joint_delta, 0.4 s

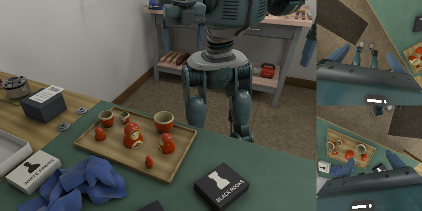R joints -5 119 21 130 -58 82 -133, 308 -300 287, 0 0 -100, 4 100 0, 92. L joints 106 20 -91 85 -75 95 -114, 476 49 275, 0 0 -100, 0 -100 0, 110. Torso joints 454. Base. Camera 941 -499 540, -80 15 -58, 20 98 -3

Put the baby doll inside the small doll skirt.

R336507451372404385533470 B500500500
